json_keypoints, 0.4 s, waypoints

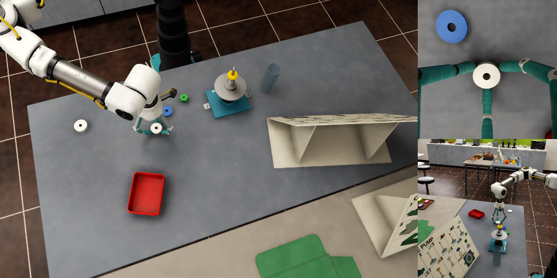R 493 -260 837, 0 0 -100, 92 -39 0, 40, tips 0 -27 199, 23 13 199, -23 13 199. Base. Camera 934 -310 1791, -32 19 -93, 43 90 4
{"arm": {"points": [493.0, -260.3, 957.4, 465.2, -248.4, 837.4, 520.2, -272.0, 837.3], "thumb": [0.0, -26.6, 199.2], "index": [22.7, 13.2, 199.1], "middle": [-22.8, 13.0, 199.2]}, "base": [0.0, 0.0, 0.000]}

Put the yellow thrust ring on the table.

{"arm": {"points": [493.0, -260.5, 959.9, 457.6, -245.3, 840.0, 527.9, -275.4, 839.8], "thumb": [0.0, -33.6, 199.2], "index": [30.3, 17.2, 199.1], "middle": [-30.0, 17.7, 199.2]}, "base": [0.0, -0.1, 0.000]}
